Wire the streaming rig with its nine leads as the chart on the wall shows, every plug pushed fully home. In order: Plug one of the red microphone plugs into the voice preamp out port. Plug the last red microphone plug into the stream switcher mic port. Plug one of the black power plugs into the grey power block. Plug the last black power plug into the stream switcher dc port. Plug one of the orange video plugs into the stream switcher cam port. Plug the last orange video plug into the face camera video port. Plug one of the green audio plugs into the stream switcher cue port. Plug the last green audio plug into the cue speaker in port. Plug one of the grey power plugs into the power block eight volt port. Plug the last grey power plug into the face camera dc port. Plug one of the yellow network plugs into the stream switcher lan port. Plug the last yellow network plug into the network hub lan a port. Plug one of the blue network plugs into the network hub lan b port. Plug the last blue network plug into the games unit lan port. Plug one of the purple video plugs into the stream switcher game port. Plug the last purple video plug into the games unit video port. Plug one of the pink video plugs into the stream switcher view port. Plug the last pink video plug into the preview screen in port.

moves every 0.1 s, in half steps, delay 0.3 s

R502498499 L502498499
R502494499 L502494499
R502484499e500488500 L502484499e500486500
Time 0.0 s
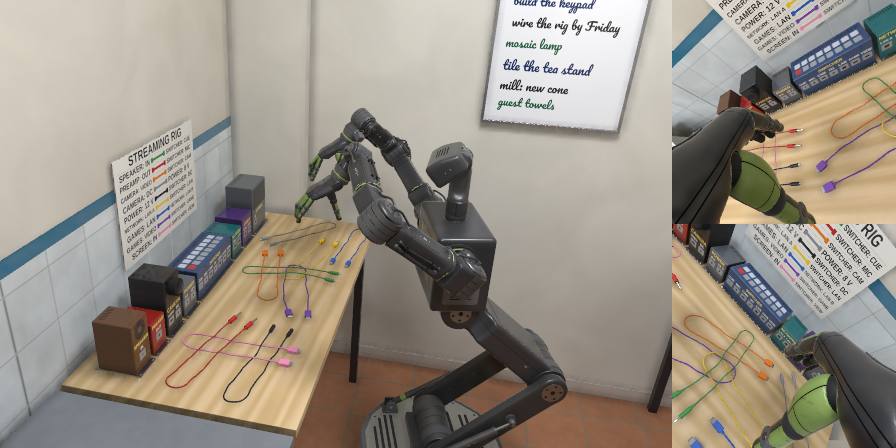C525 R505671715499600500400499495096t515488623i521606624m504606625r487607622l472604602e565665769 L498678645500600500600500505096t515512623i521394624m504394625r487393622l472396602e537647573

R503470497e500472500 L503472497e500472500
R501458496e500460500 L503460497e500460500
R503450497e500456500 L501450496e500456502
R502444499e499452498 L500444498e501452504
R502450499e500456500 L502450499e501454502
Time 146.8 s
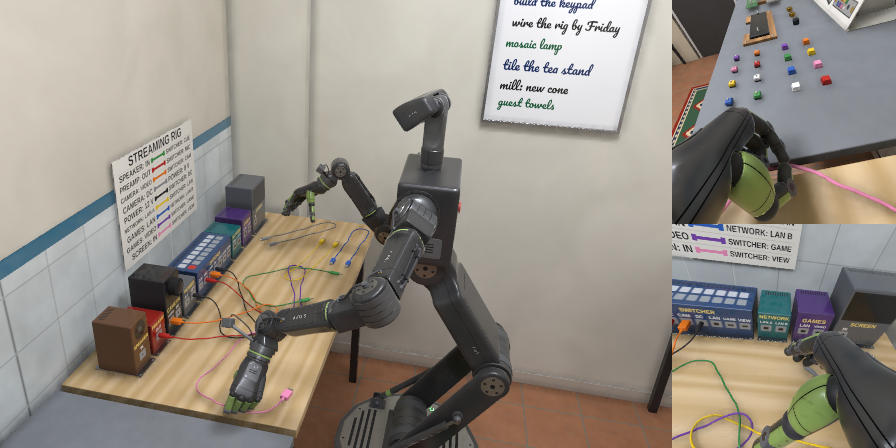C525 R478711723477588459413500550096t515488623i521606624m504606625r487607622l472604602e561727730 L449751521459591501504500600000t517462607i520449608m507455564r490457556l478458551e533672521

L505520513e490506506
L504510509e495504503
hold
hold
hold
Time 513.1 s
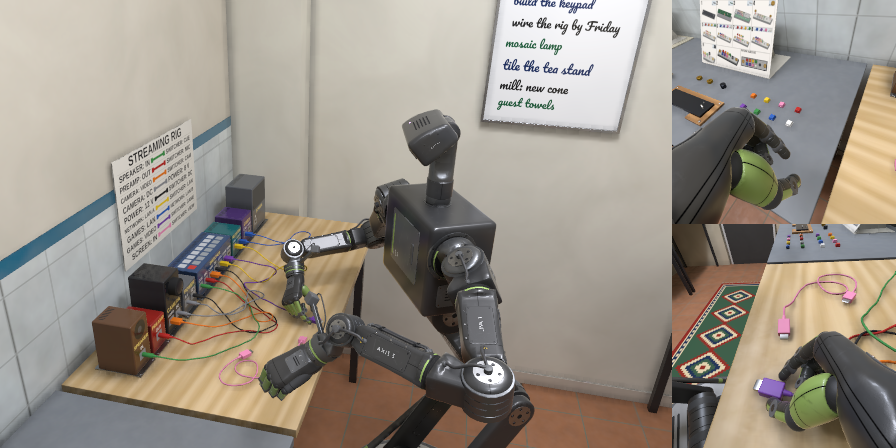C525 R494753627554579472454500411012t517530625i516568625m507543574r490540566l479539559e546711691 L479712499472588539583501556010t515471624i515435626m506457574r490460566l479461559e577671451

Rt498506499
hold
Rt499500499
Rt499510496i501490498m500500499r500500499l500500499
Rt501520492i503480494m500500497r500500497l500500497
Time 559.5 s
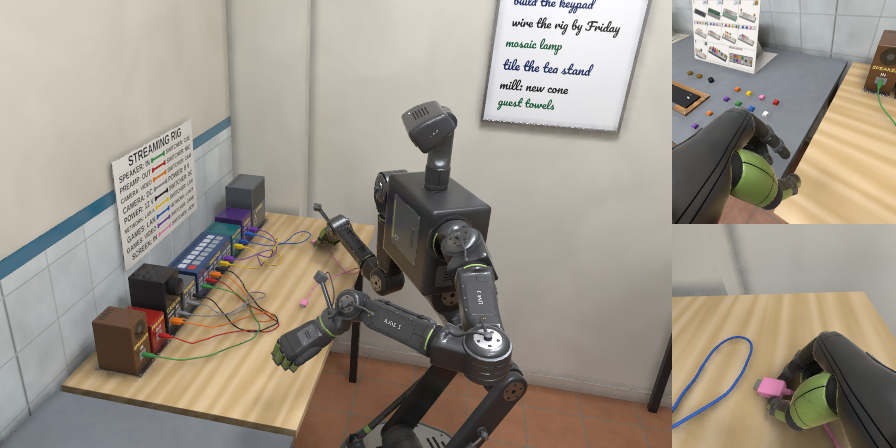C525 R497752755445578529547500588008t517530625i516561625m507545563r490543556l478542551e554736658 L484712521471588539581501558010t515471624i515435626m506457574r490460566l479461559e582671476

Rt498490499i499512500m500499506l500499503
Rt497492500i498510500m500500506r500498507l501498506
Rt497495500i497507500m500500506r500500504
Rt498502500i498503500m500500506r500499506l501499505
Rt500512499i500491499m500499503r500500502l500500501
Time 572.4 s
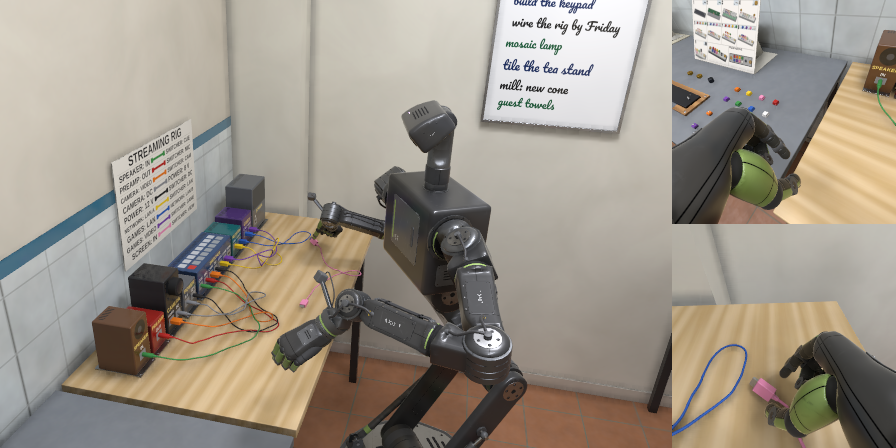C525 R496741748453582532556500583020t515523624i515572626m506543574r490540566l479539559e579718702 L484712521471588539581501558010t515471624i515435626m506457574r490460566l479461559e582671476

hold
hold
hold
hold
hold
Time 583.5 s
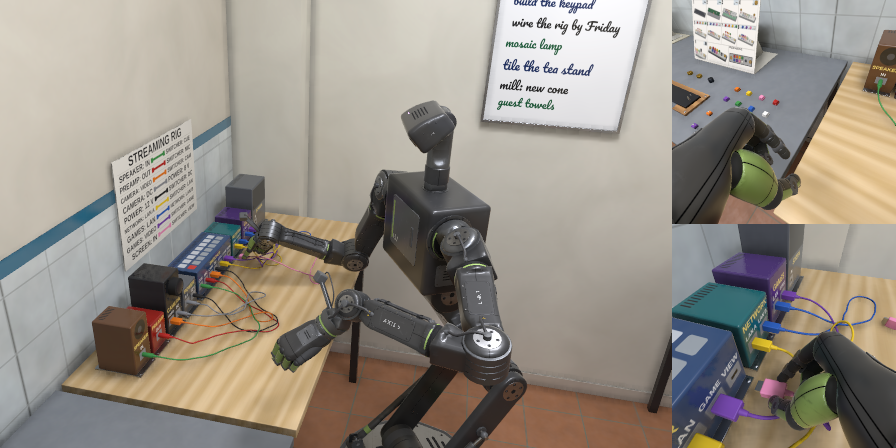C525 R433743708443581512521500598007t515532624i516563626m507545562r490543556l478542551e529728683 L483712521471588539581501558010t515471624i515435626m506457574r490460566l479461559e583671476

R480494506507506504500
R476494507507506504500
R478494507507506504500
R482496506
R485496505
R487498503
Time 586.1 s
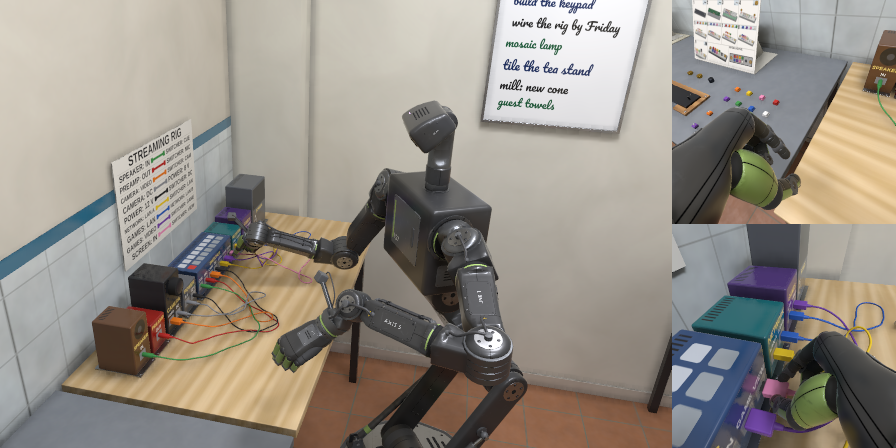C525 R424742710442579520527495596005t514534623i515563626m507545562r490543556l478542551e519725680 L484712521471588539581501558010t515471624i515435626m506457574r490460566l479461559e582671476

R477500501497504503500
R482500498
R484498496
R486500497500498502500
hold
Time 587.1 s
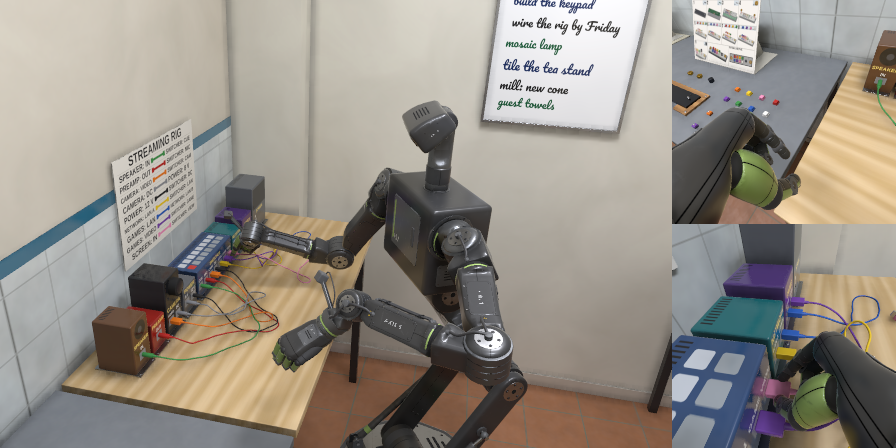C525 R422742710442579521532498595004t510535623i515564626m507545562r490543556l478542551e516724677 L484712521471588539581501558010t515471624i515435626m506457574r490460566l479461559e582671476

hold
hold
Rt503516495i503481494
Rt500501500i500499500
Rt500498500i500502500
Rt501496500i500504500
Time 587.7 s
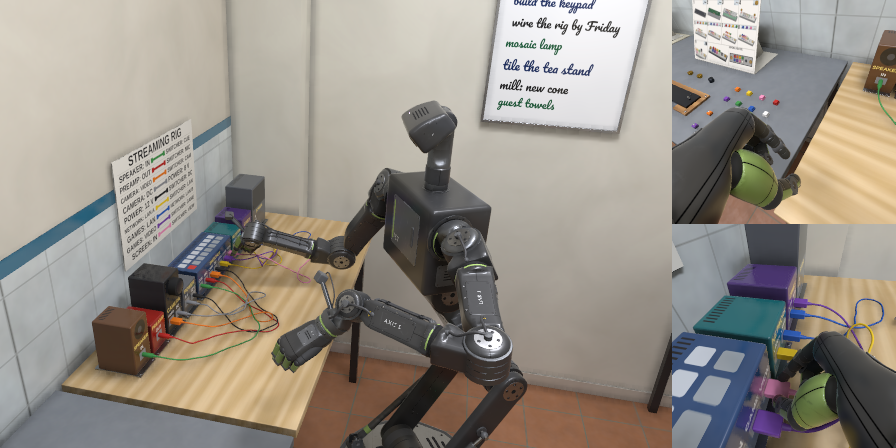C525 R422742710442579520529497596005t511535623i515564626m507545562r490543556l478542551e517724679 L484712521471588539581501558010t515471624i515435626m506457574r490460566l479461559e583671476

Rt502493500i500504499m500500502r500499502l500499501
Rt504491501m500497504r500500504l501498505
Rt505490502i500500499m500499509r500499504l500499503
Rt505491502i500499500m500499507r500497504l501498505
R505490497t503491502m500500503r500498504l501499504
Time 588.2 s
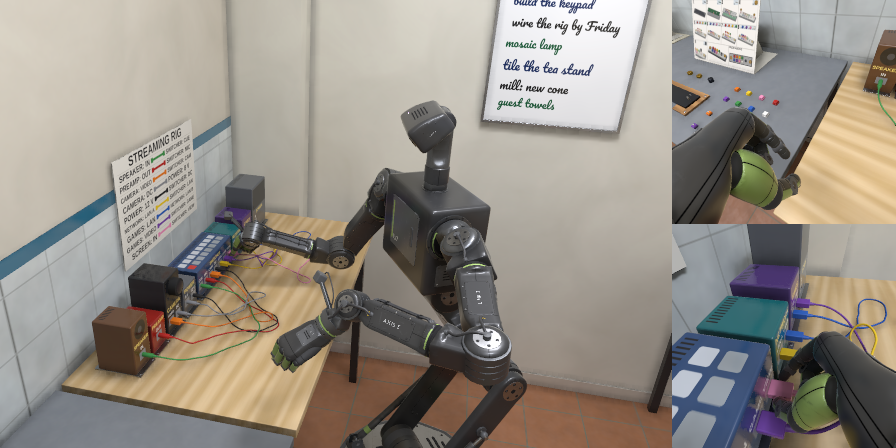C525 R421742711442579520529497596009t511533623i515568626m507545563r490543556l478542551e517724679 L483712521472588539581501558010t515471624i515435626m506457574r490460566l479461559e582671476

R509474496i500499500m500500502r500498504
R522462503502502500500t500493501m500500502r500500502e507500514
R544460514501506502500t499498500r500500502l500500501
R565468529500510502500t498503499m499500502r500500502
R581480541499514504500t498505499m499501502r500500502
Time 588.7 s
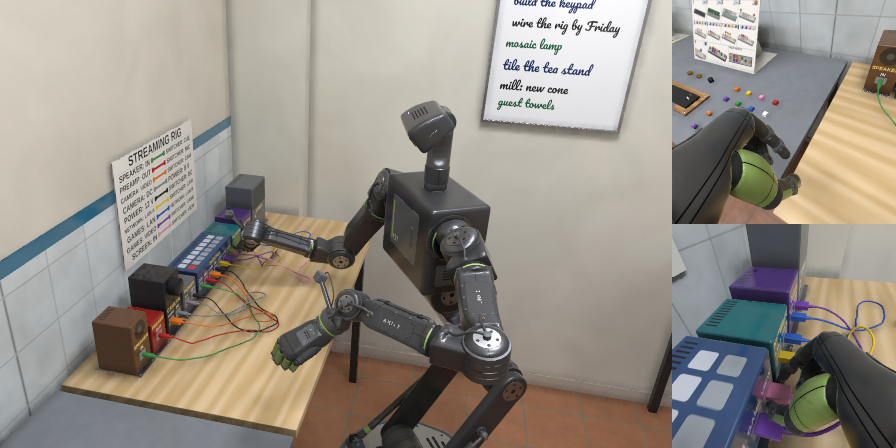C525 R422739710441579520529497596017t517524625i515569625m507543571r490540563l479539558e517724679 L483712521472588539581501558010t515471624i515435626m506457574r490460566l479461559e582671476

R590490547501518504500
R593496550501520504500m500501501e565514521
R593498550501520504500e567510522
R593500552501518504500e570510516
R593508550501518504500e570510508
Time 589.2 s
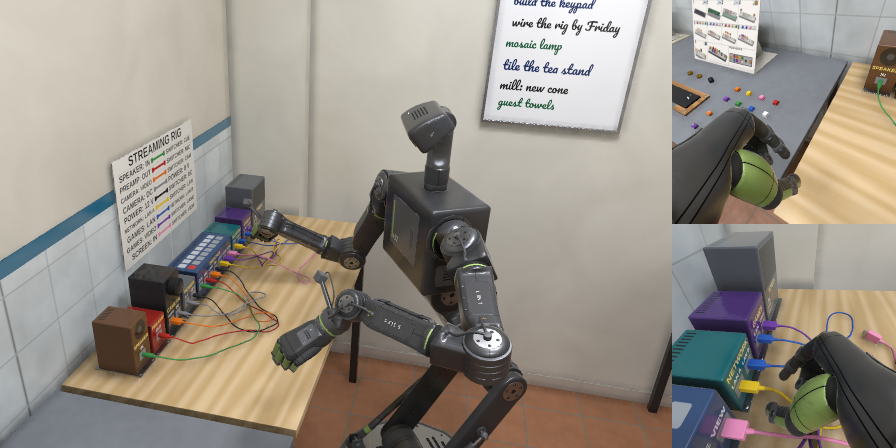C525 R439732719442577526538497592016t515525624i515568625m506543574r490540566l478539559e529727684 L484712521471588539581501558010t515471624i515435626m506457574r490460566l479461559e583671476

R593514550501520504500e573508505
R593518550501520504500e572504500
R591520550501520502500e573502496
R588522547501518502500e569500493
R582522544501516502500e563498492
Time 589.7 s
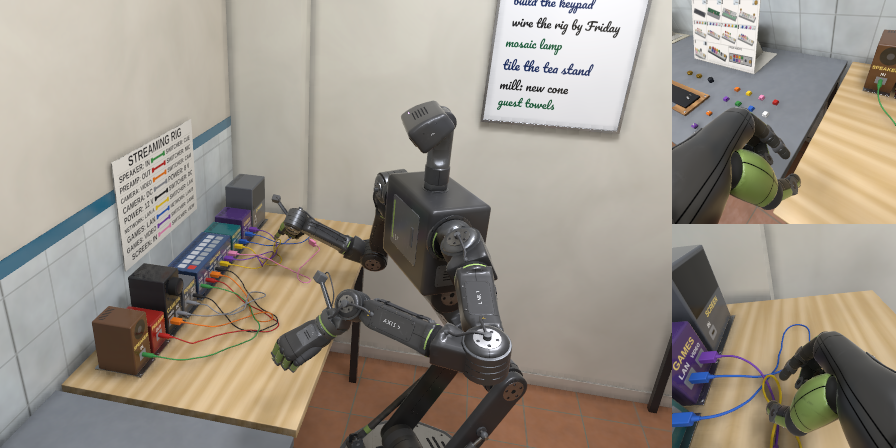C525 R464734732444574537553499585016t515526624i515568625m506543574r490540566l478539559e548730688 L483712521472588539581501558010t515471624i515435626m506457574r490460566l479461559e582671476

R568518536501514502500e553498492
R549512526501510502500e537498492
R529508517501506502500e522498495
R513504507
hold
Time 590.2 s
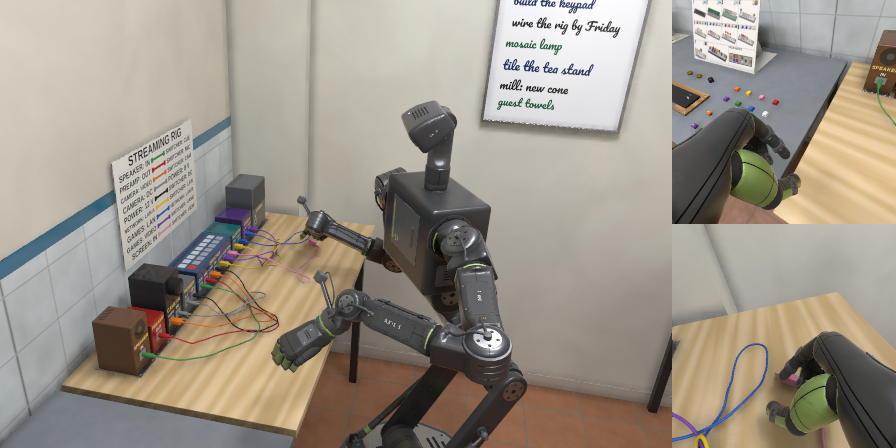C525 R486740745448572546566500575016t515526624i515568625m506543574r490540566l478539559e565730686 L484712521471588539581501558010t515471624i515435626m506457574r490460566l479461559e582671476

hold
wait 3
R498500500
hold
hold
hold
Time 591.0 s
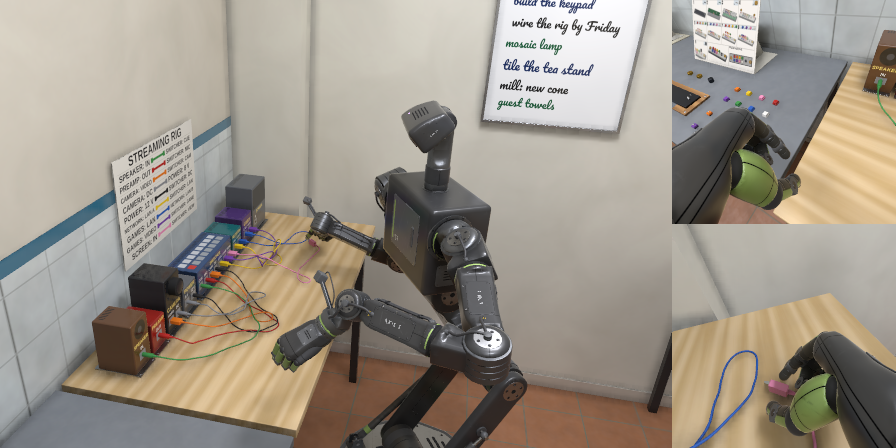C525 R490741747448571547568500574016t515526624i515568625m506543574r490540566l478539559e568730686 L484712521471588539581501558010t515471624i515435626m506457574r490460566l479461559e582671476

R506510512501504502500t500502500i500496500
R509524523503506503500t501513497i502486496m500500498r500501498l500500499
R509532523503506503500t501505499i501494499m500501500r500501500l501500500
R508534518503504503500t500498501i500503501m500500501
R506532510503502503500r500500501l500500501
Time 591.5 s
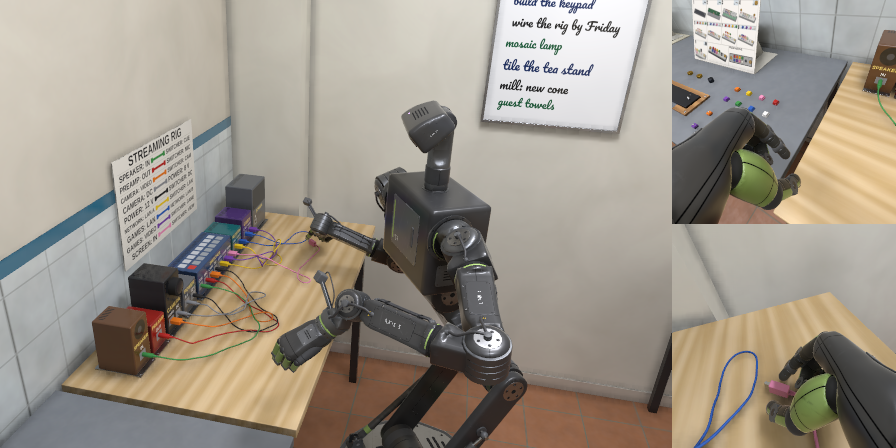C525 R490743748448570549569500572013t515527624i515566625m506543574r490540566l478539559e568730685 L484712521471588539581501558010t515471624i515435626m506457574r490460566l479461559e582671476

R503526503i499505501e507498497
R500514500
hold
hold
hold
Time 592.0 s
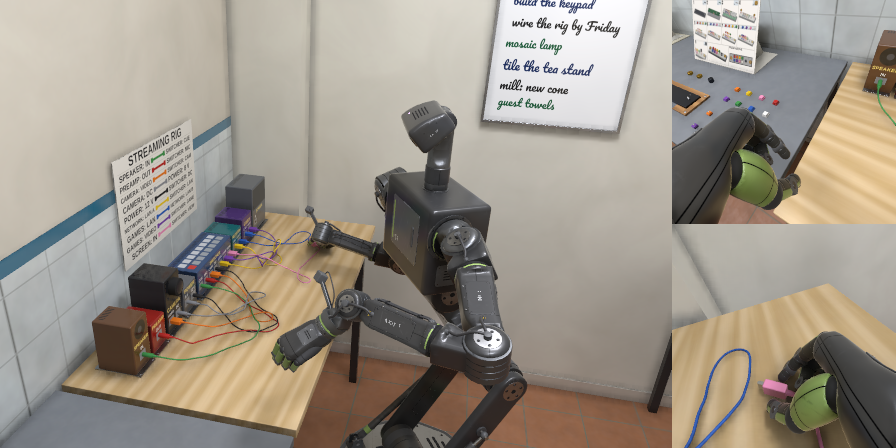C525 R492751752448568552570500571013t515527624i516566625m506543575r490541566l478539560e570730683 L484712521471588539581501558010t515471624i515435626m506457574r490460566l479461559e582671476

R500500500t500506500i500495500
hold
Rt500506500i500495500
R500500500t500505500i500495500
Rt500505500i501495500
Rt500505500i501495500
Rt500505498i501495498m500500499
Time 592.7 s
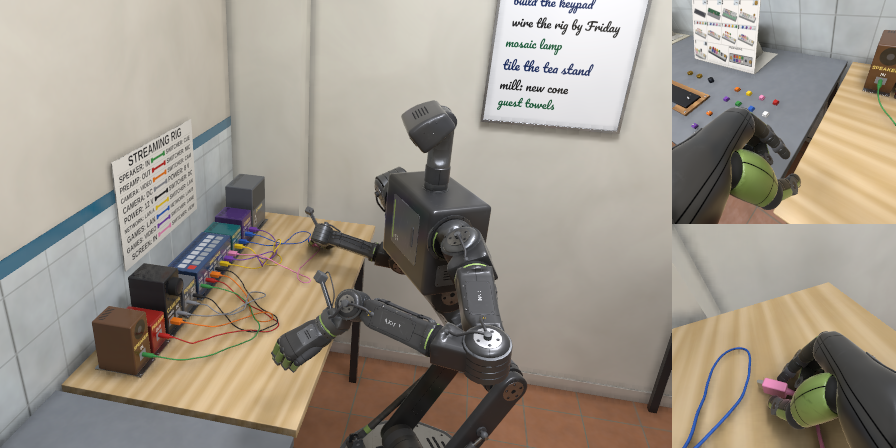C525 R492751752448568552570500571005t515533625i515562625m506543575r490541566l478539560e570730684 L484712521471588539581501558010t515471624i515435626m506457574r490460566l479461559e582671476

Rt501515494i502484494m500500497r500500498l501500498
R502496500t502525489i504475489r500500497
R502482500t503528487i505474487m500500497l501500497
R500466502498500500500i505473487m500500497r500500497
R496456507493496503500t504527488m500500497r500500497l500500498
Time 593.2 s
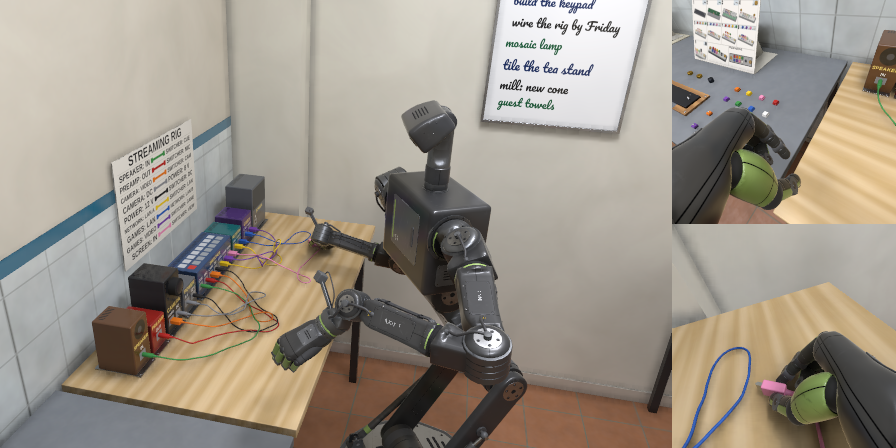C525 R492751752448568552570500571000t515536624i516558625m506544574r490541566l479539559e570730683 L484712521471588539581501558010t515471624i515435626m506457574r490460566l479461559e582671476

R492456515487490503500m500500497r500500497l500500498
R489464522480484506500m500500497r500500497l500500498e502486537
R486474525476482507500e501484541
R485480527474480506500m500500497r500501497l500501498e499482539
R485482527473480508500e496482536
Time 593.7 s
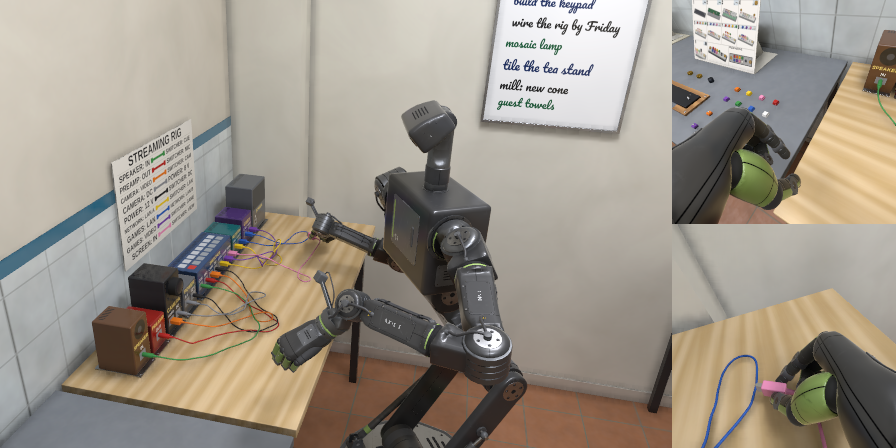C525 R491743753446570547568504573000t515537624i517557625m506544569r490540561l479540555e569729686 L484712521471588539581501558010t515471624i515435626m506457574r490460566l479461559e582671476

R483482527473478508500t505527488m500500497l500501498e493482537
R483484527473480508500m500501498r499501498l500501498e491480539
R483484527473480508500
R485484527472478506500
R485484527472478506500
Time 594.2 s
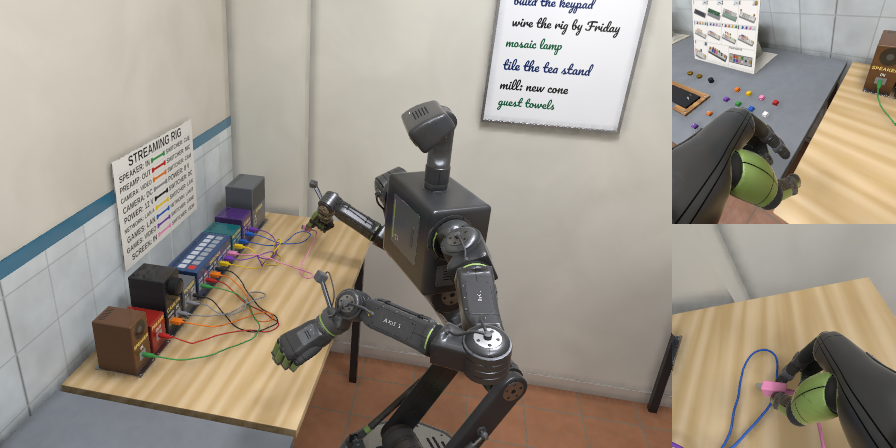C525 R486738759435574518553526581000t515537624i517557625m506544565r490541558l478541552e568724697 L484712521471588539581501558010t515471624i515435626m506457574r490460566l479461559e582671476

R483484527473480508500
R481484528473480508500
R481484528472478508500
R482484527473480508500
R484486523476482507500
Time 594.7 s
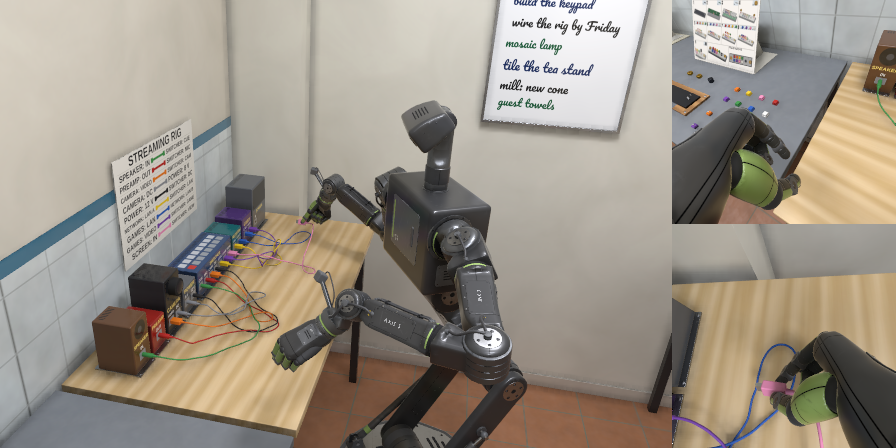C525 R482734765429570487534550580000t515537624i517557625m506545564r490542556l478541551e563718707 L484712521471588539581501558010t515471624i515435626m506457574r490460566l479461559e582671476

R488488518482486506500
R493490513487490503500
R497494505
hold
hold
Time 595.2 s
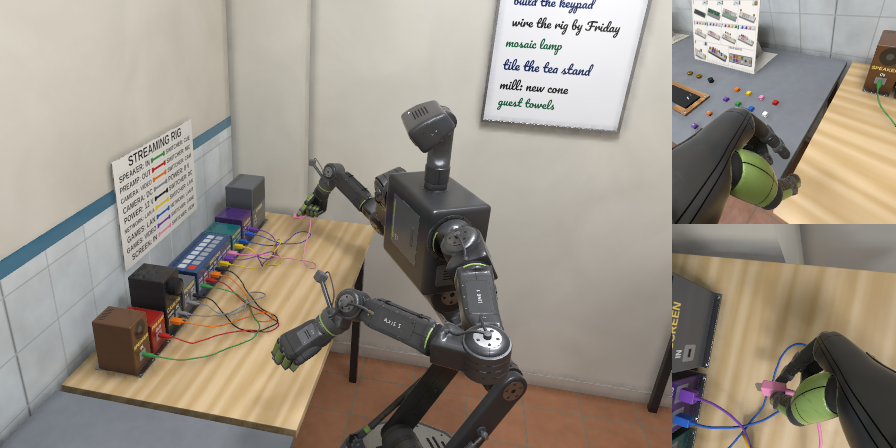C525 R477730771430559459517569570000t515537624i517557625m506545564r490542556l478541551e554710717 L483712521471588539581501558010t515471624i515435626m506457574r490460566l479461559e582671476

hold
hold
hold
R503496497
R503496497500500502500t506527488m500500499r500501500
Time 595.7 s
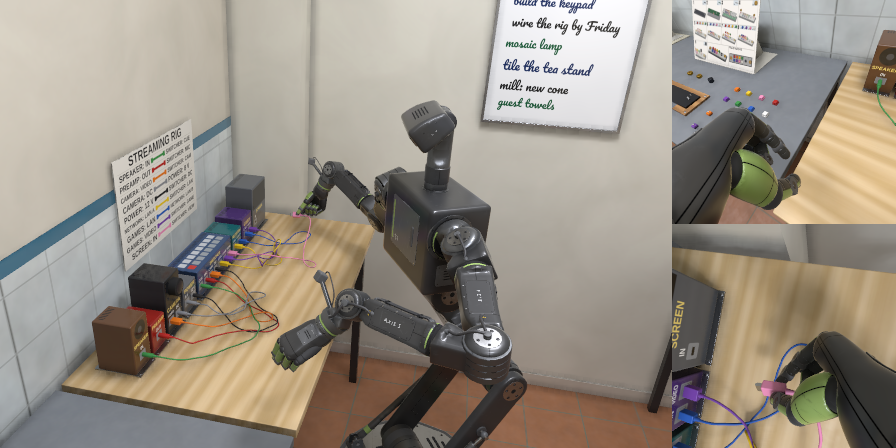C525 R476730772431557457515571569000t515537624i517557625m506545564r490542556l478541551e553708718 L484712521471588539581501558010t515471624i515435626m506457574r490460566l479461559e582671476

hold
hold
hold
hold
hold
hold
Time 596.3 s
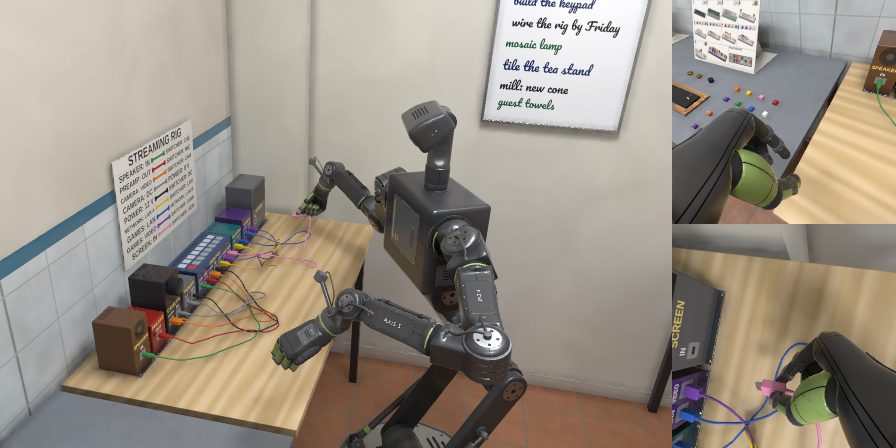C525 R477730772430557456515571569000t516537624i517557625m506545563r490542556l478541551e553709718 L484712521471588539581501558010t515471624i515435626m506457574r490460566l479461559e582671476

hold
R499498496 B499499500
R499498494 B499498500
R500498492 B498497500
R500498490 B498496500
R499498487 B497495500
R499498485 B497494500
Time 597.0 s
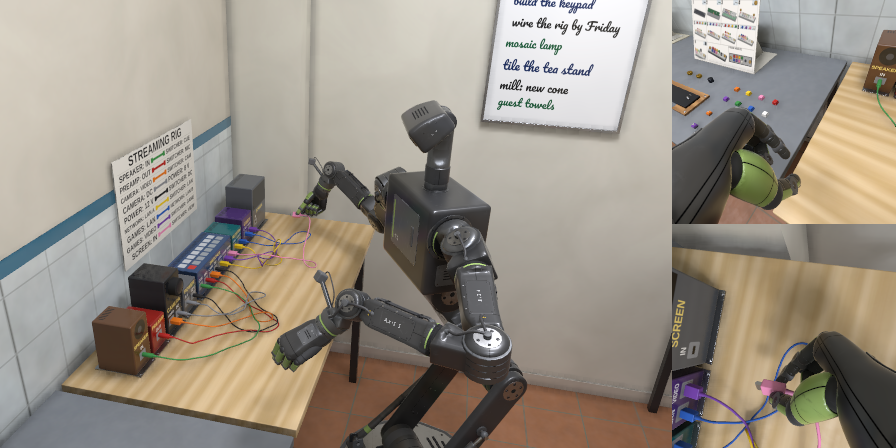C525 R476730771430557456515571569000t516537624i517557625m506545563r490543556l478541551e553709718 L484712522471588539581501558010t515471624i515435626m506457574r490460566l479461559e583671476

R498498483 B496493500
R498498483 B496492500
R496498481 B495492500
R497498479 B495491500
R497498477 B494490500
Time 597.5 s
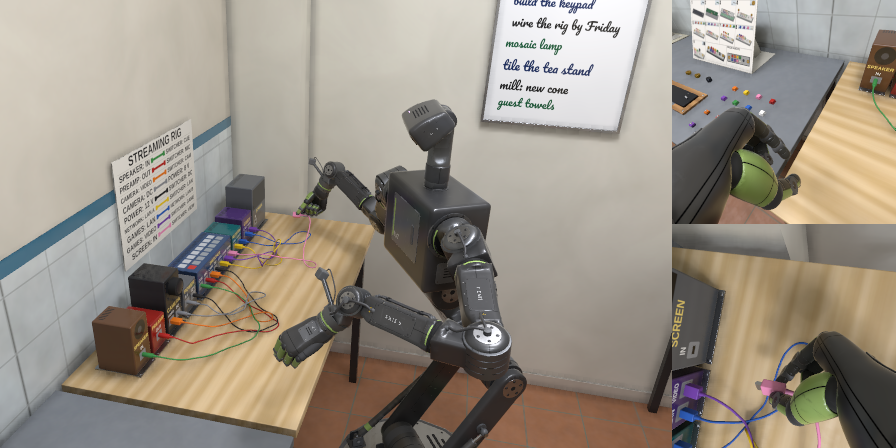C525 R477730771430557457515571569000t516537624i517557625m506545563r490543556l478541551e555711720 L484712525471588539581501558010t515471624i515435626m506457574r490460566l479461559e583671479

R495498476 B494489500
R496498474 B493489500
R496498472 B493488500
R495498470e508506494 B493487500
R495496470 B493487500
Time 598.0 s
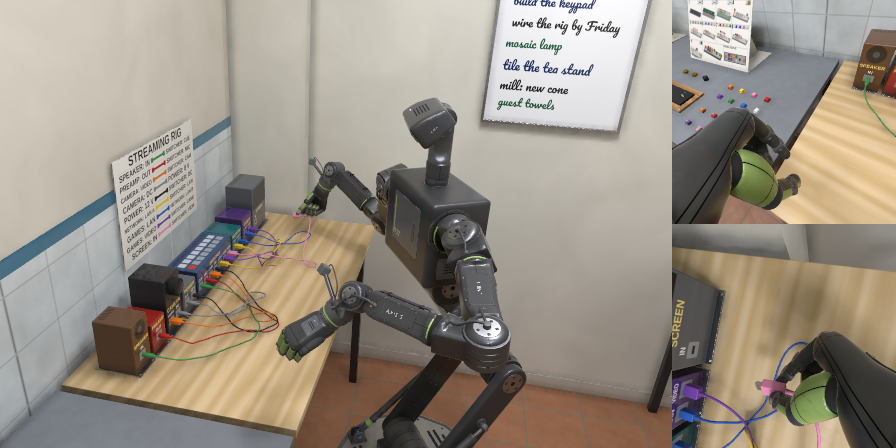C525 R477730771430557457515571569000t516537624i517557625m506545563r490543556l478541551e557713723 L485712531471588539581501558010t515471624i515435626m506457574r490460566l479461559e584671485

R495498470 B492487500
R495498468 B492486500
R494498466 B492485500
R493498468 B492485500
R493498468 B491485500
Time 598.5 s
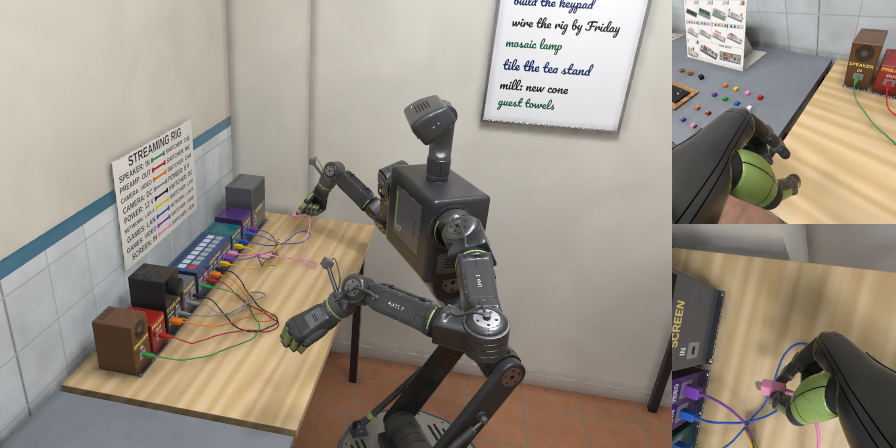C525 R477730771430557457515571569000t516537624i517557625m506545563r490543556l478541551e560715728 L487712538471588539581501558010t515471624i515435626m506457574r490460566l479461559e586671492

R494498466 B491485500
R496498466 B491485500
R496498466 B492485500
R494498466 B492485500
R492498465 B492485500
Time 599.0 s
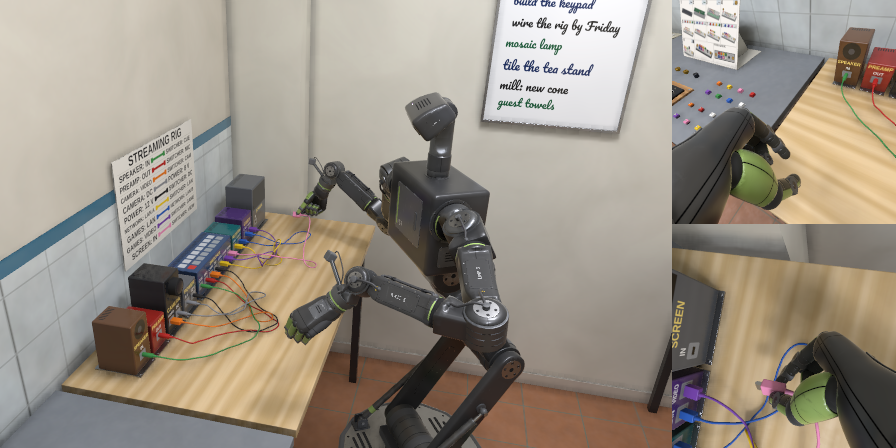C525 R477730772430557457515571569000t516537624i517557625m506545563r490543556l478541551e563718734 L489712547471588539581501558010t515471624i515435626m506457574r490460566l479461559e588671502

R494498466 B491485500
R495498468 B491486500
R495498468 B492486500
R495498468 B492486500
R493498470 B492486500
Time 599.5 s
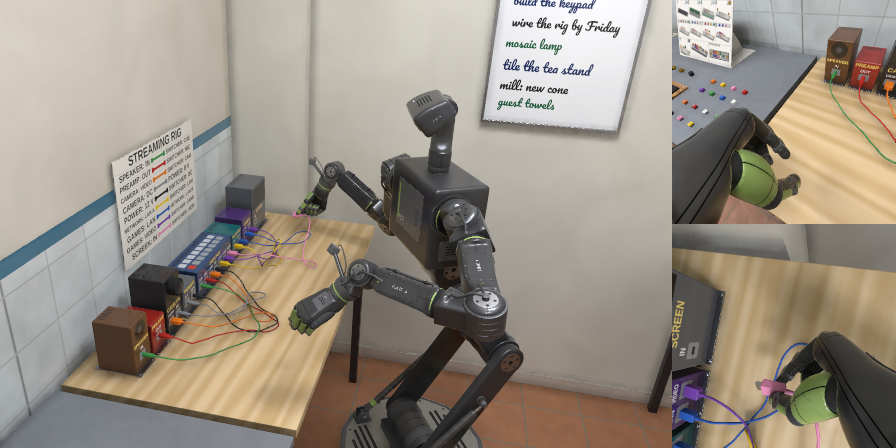C525 R477730772430557457515571569000t516537624i517557625m506545563r490543556l478541551e565721739 L491712556471588539581501558010t515471624i515435626m506457574r490460566l479461559e590671511

R493498470 B493487500
R495498470 B493487500
R496498472 B493488500
R496498474 B493489500
R497498477e502500500 B494489500
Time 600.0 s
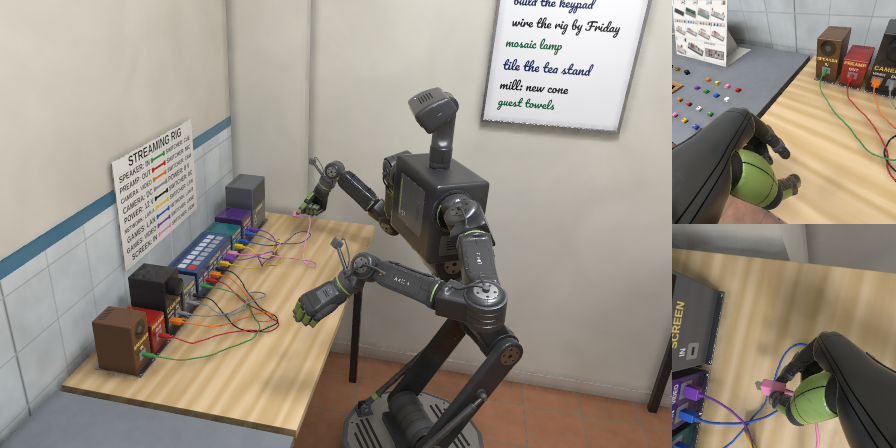C525 R477730772430557456515571569000t516537624i517557625m506545563r490543556l478541551e566723744 L493712565471588539581501558010t515471624i515435626m506457574r490460566l479461559e592671519

R497498477e502500500 B494490500
R496498481 B495491500
R496498481 B495492500
R498498481 B496492500
R497498485 B496493500
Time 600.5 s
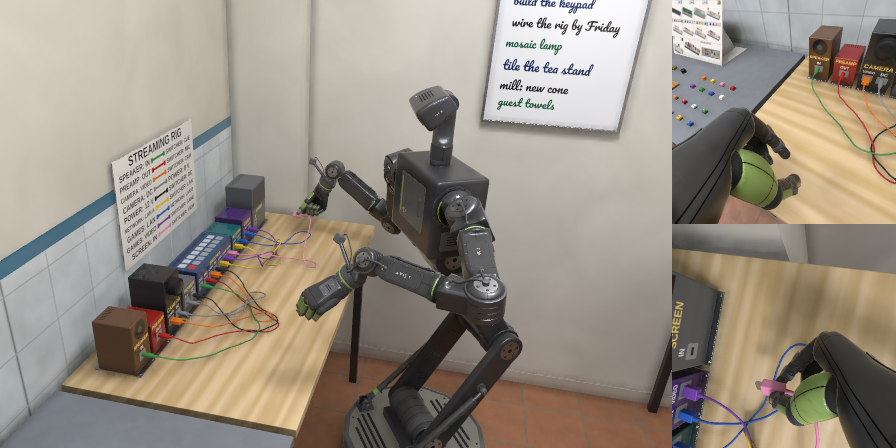C525 R477730772430557456515571569000t517537624i517557625m506545563r490543556l478541551e568724750 L494712571471588539581501558010t515471624i515435626m506457574r490460566l479461559e593671526

R497498487 B497494500
R498498489 B497495500
R500498490 B498496500
R500498492 B498497500
hold
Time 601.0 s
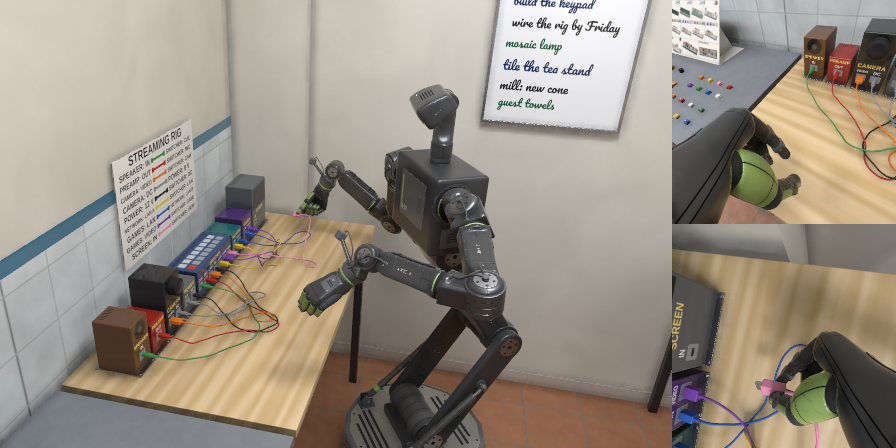C525 R477730772430557456515571569000t517537624i517557625m506545563r490543556l478541551e568725753 L495712576471588539581501558010t515471624i515435626m506457574r490460566l479461559e594671530

hold
R500498498500500498500
hold
R500498500500500500500
hold
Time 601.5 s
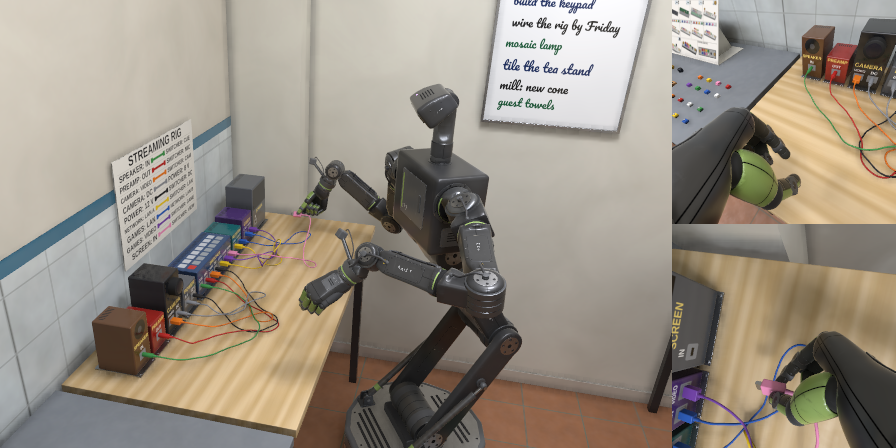C525 R477730772430557456515571569000t517537624i517557625m506545563r490543556l478541551e569725754 L496712577471588539581501558010t515471624i515435626m506457574r490460566l479461559e594671532

hold
hold
R496502501494500501500
R487504503485502503500
R478508505476502505500
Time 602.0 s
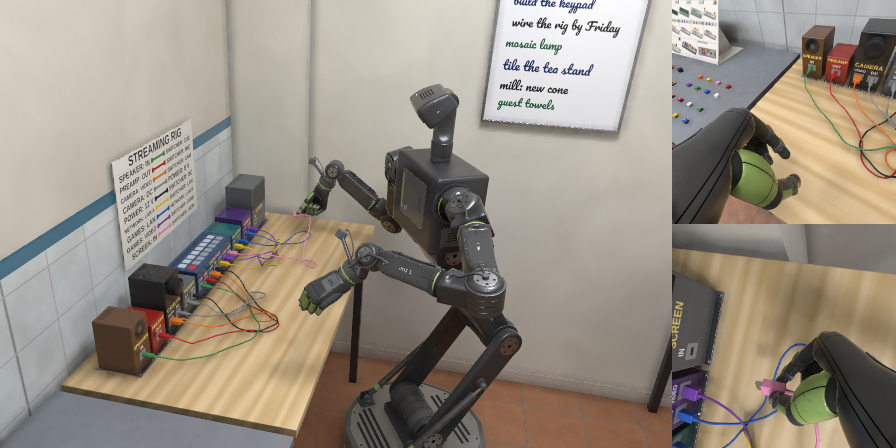C525 R477730772430557456515571569000t517537624i517557625m506545563r490543556l478541551e568725754 L495712577471588539581501558010t515471624i515435626m506457574r490460566l479461559e594671532

R473512508472504508500
R471516510467504509500
R470516507465504508500
R468514507463504508500
R467514509463504508500
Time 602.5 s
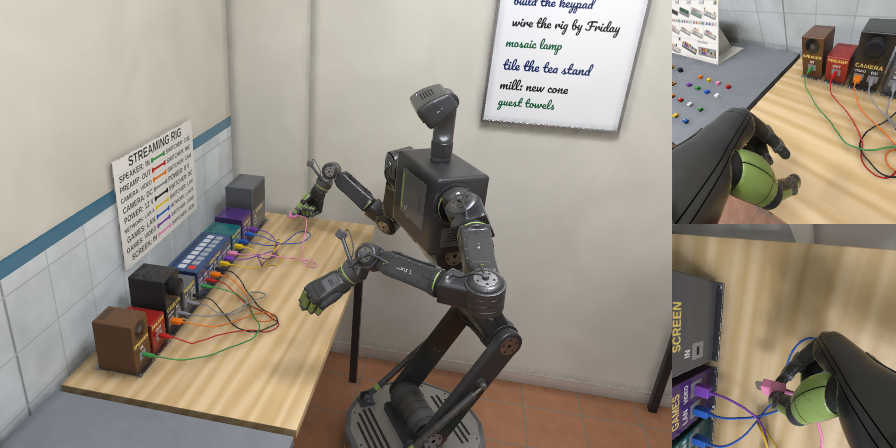C525 R472732773427545448513583554000t517537624i517557625m506545563r490543556l478541551e564726752 L495712577471588539581501558010t515471624i515435626m506457574r490460566l479461559e594671532

R468516507466504506500
R470516507466504506500
R470516507465506508500
R468518507465504508500
R463522508474504506500
